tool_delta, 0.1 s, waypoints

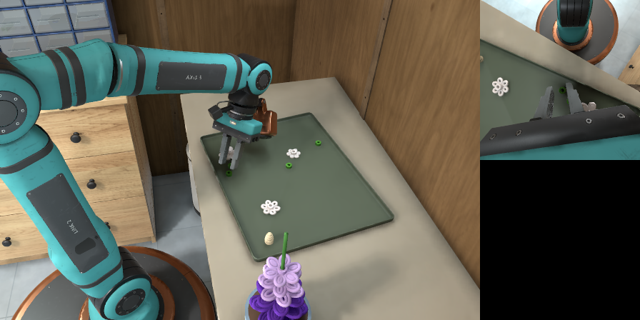R -32 732 796, -23 91 -35, -82 1 57, 25. Camera 785, 0 67 74, 100 1 0

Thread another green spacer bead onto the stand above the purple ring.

R497500508501500500497
